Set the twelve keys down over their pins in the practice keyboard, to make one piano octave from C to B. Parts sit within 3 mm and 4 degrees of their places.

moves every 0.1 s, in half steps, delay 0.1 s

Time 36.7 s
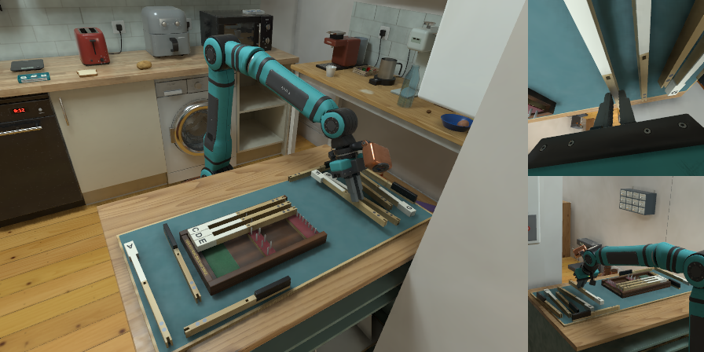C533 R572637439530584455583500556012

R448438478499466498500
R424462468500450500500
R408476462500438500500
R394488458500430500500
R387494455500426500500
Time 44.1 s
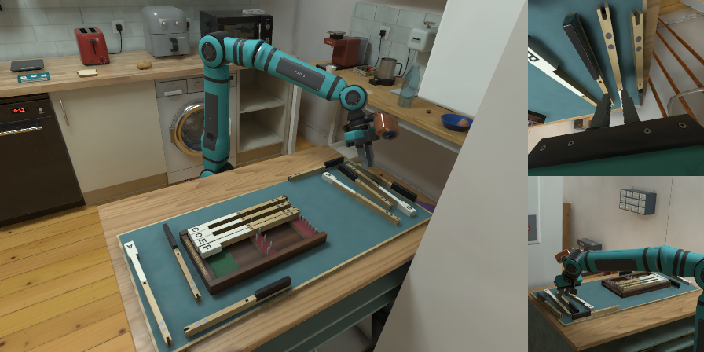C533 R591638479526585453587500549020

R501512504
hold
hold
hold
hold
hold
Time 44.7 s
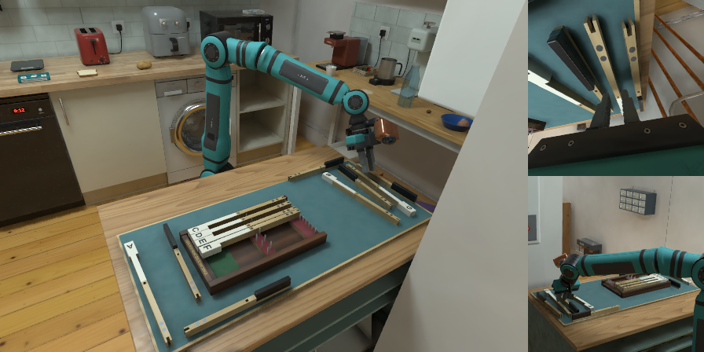C533 R592641480525585454588500548020

R496496499
R494496500
hold
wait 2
R498510501500500500504
R498524501
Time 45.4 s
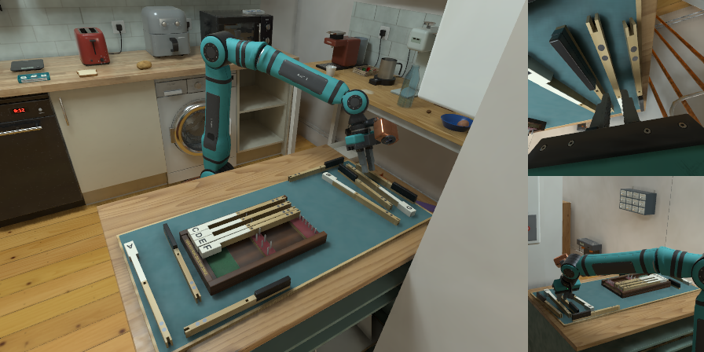C533 R592641480525585454588500548024

R498534501
R496534501
R496526501
R496516501
R498508501
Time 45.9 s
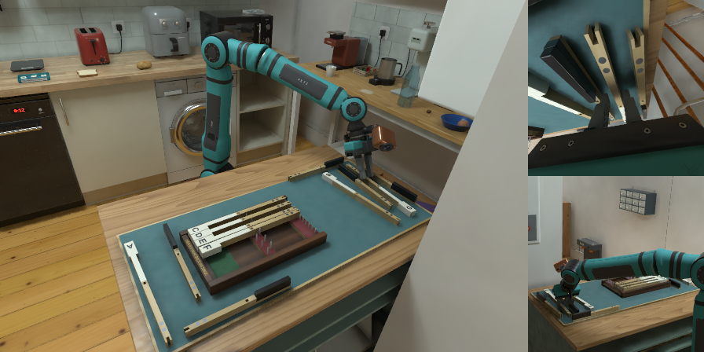C533 R591647480525585454588500548024

hold
hold
hold
R498498501500500500476
hold
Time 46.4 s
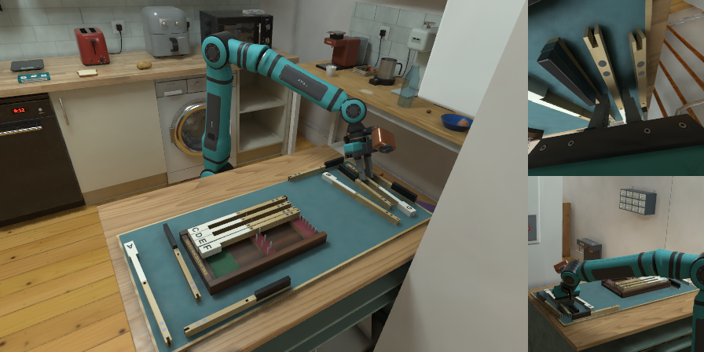C533 R592648480525585454588500548012

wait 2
R498494501
R498474501
R496448501
R491422496498504499500
R482410488498508499500
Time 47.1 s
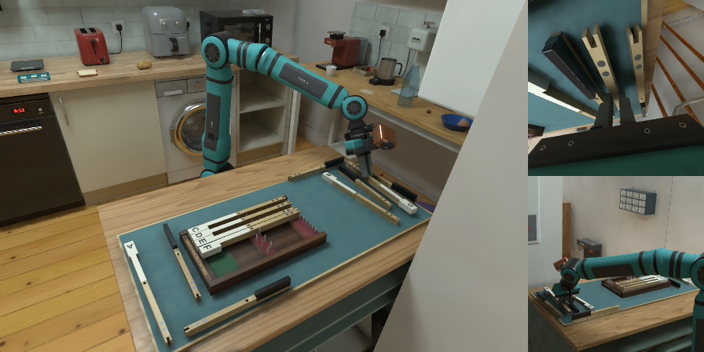C533 R591642479525585454588500547012

R465420471499518498500
R442438450500528500500
R417462428500542500500
R397480411498552501500
R386492401498558501500
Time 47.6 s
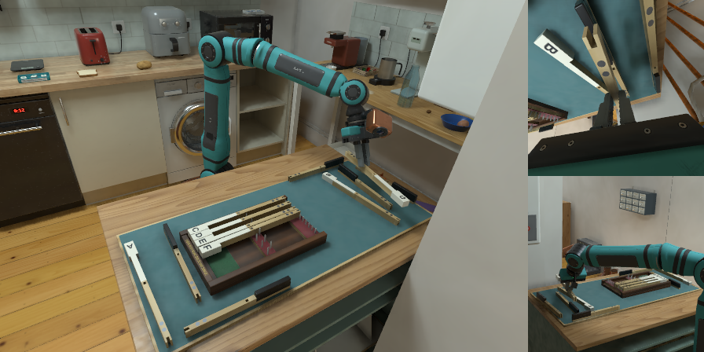C533 R580630468515585449596499527012

R379496397499560502500
R379498397501560502500
R377498398501562502500
R379496397499562502500
R378498400499562502500
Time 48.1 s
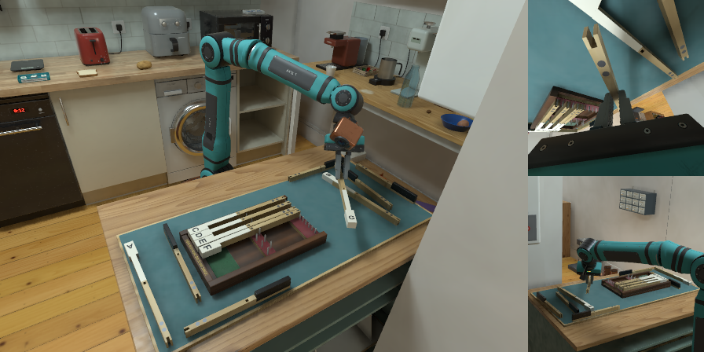C533 R556630447492585448599499484012

R380498399499560502500
R380498401498560501500
R380498401498560501500
R380498401499562502500
R383498404501560502500
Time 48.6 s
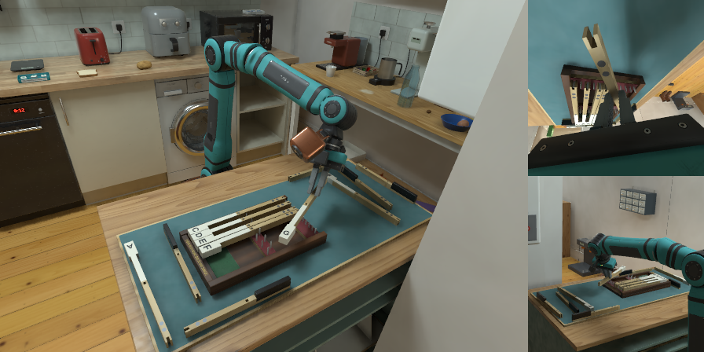C533 R532630426472585456583499444012

R389500409501558502500
R400502418501552502500
R414504431499544502500
R433510446499534502500
R452514462499524502500
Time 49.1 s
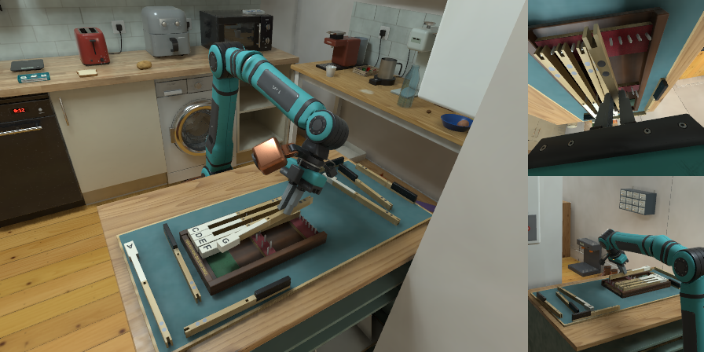C533 R512631409458585469558500419012

R471514479
R487510491500506500500
R496504499
hold
hold
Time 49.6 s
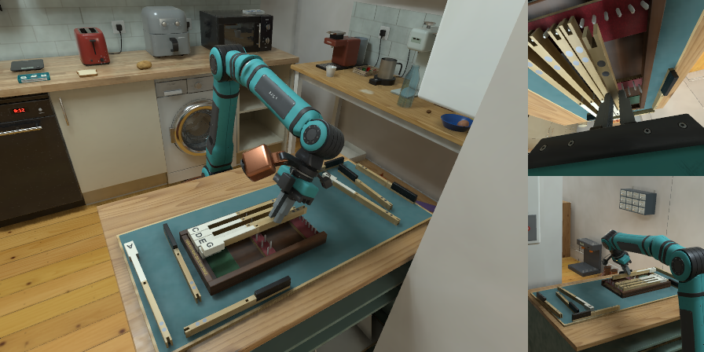C533 R509633406456585472553500415012

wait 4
R501498502
hold
hold
R499498502
R499500502
R499504502
R499508502
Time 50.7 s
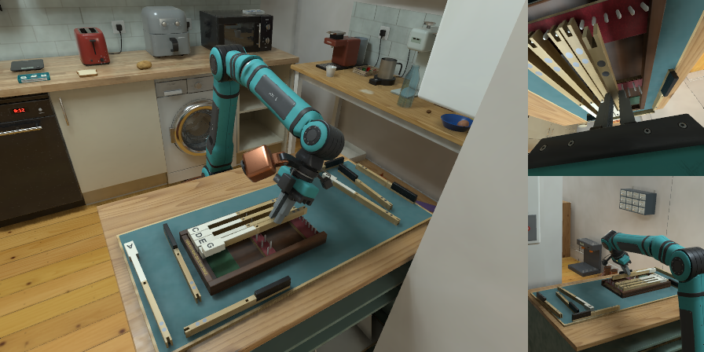C533 R509634406456585472553500415012

R498512501
R498512501
R498512501
R499512502
R501512502
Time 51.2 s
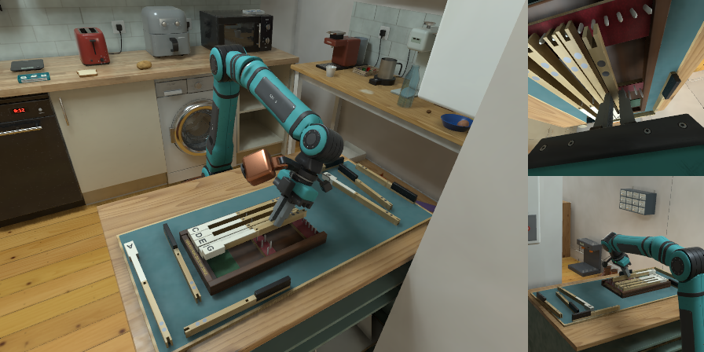C533 R509637406455585472553500415012

R501512502
R501512502
R499512502
R498512501
R498508501
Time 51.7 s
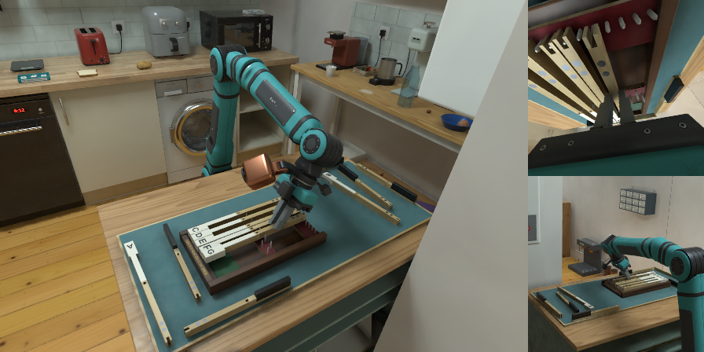C533 R509640406456585472553500415012

hold
hold
hold
R499498502500500500510
R499498502500500500508
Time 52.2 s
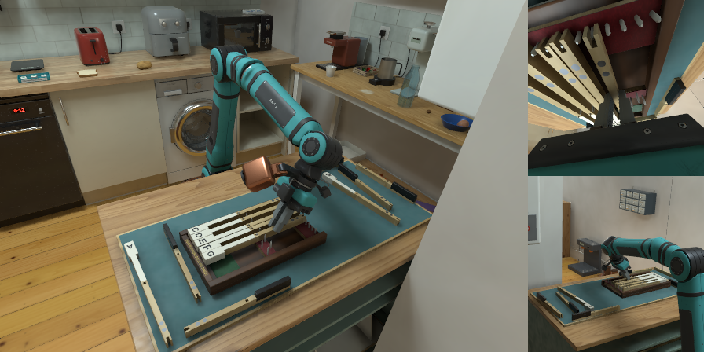C533 R509641406455585472553500415017

hold
hold
R498496501
R498478501
R496458499500498500500
R485446490498490501500
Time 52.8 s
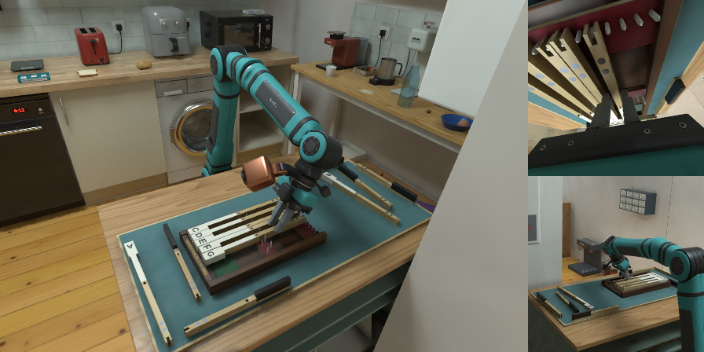C533 R509639406455585472553500415020

R466448476498478501500
R439464455498462501500
R418478438499446502500
R401488424497434503500
R391492419497428503500
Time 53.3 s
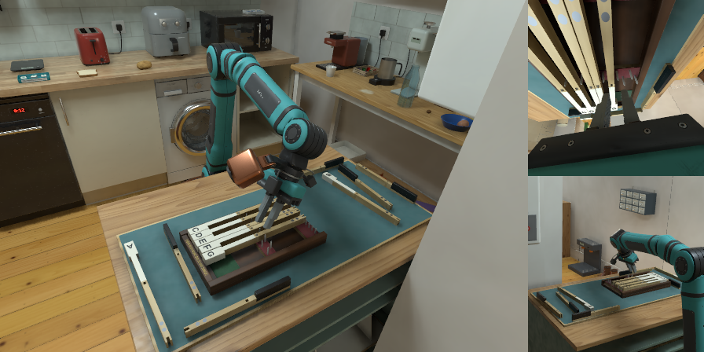C533 R497632396464585461575501433020

R388494414494424502500
R386496414494424502500
R388496415494424500500
R389496419494424500500
R392494421494426500500
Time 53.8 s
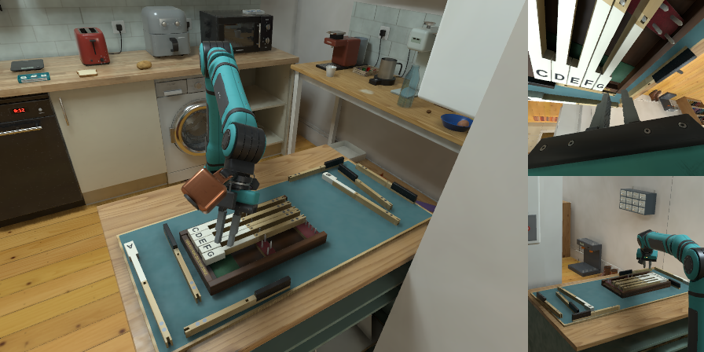C533 R475632378490584446598500482020

R395494424492428500500
R397498423494430500500
R397502425493428498500
R403508430495432497500
R414518439495440497500
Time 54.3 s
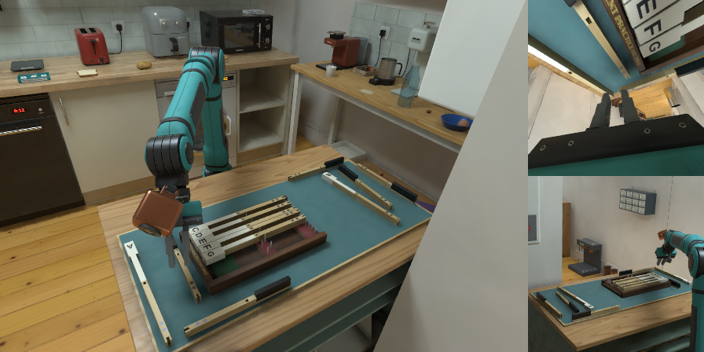C533 R453632362519582446595500533020

R433526455496452499500
R454534470496466499500
R472534483498480499500
R488528493
R496518499500496500500
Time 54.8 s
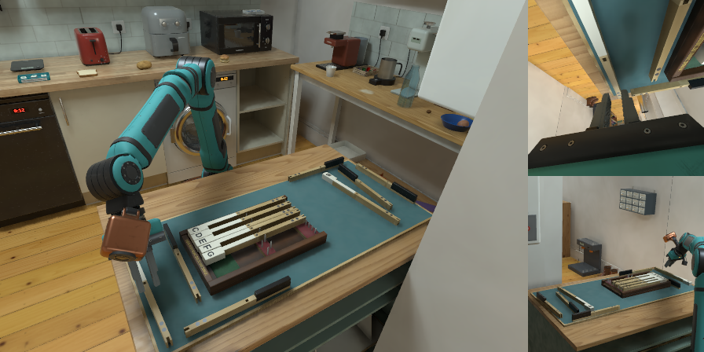C533 R443639355532581450584500554020

R501508502
hold
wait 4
R503496503
hold
hold
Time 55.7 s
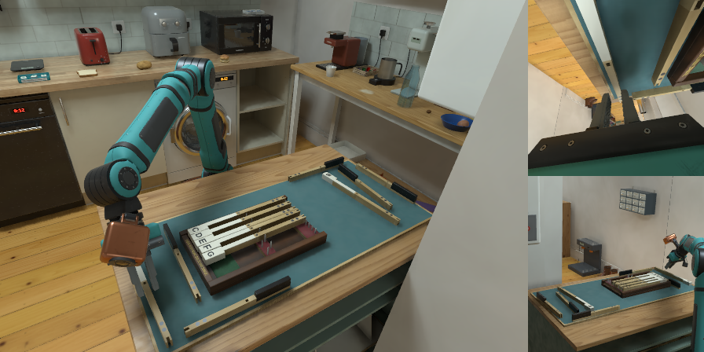C533 R443640355533581451584500555020

hold
R502498501500500500504
R502510501
R503524503
R501532504
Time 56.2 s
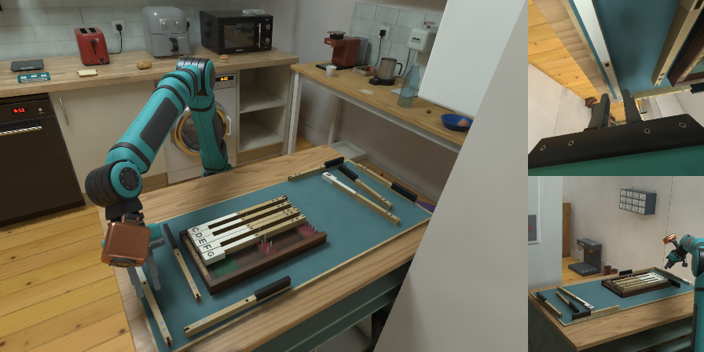C533 R444642355533581451584500555024

R501530504
R501524502
R501518502
hold
hold
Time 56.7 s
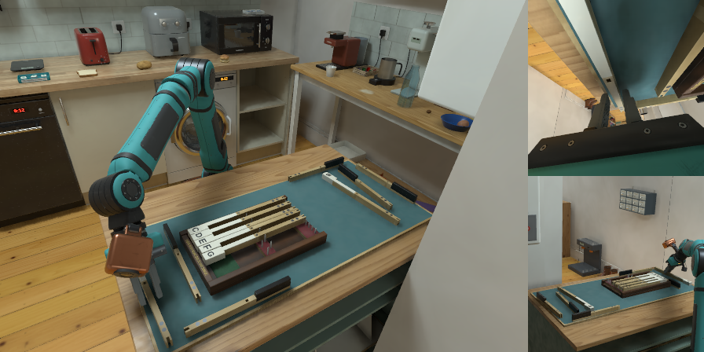C533 R444648355533581451584500555024

hold
hold
R503496503500500500476
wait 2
R501498502
R501484502
